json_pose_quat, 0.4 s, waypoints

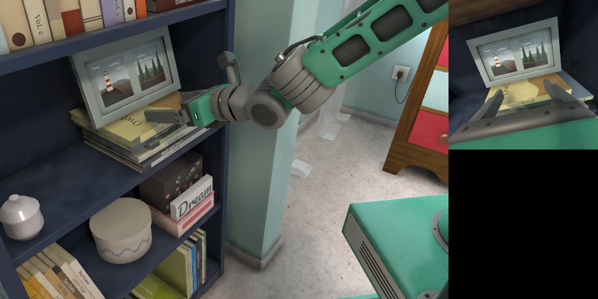R 427 505 790, 66 67 -34, 71 -71 -1, 100. Camera -271 509 1152, 81 -15 -56, -16 -99 3
{"arm": {"position": [0.427, 0.505, 0.790], "rotation": [0.222, -0.757, -0.311, -0.530], "gripper": 0.100}}

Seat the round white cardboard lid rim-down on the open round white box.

{"arm": {"position": [0.372, 0.452, 0.797], "rotation": [0.221, -0.757, -0.311, -0.530]}}
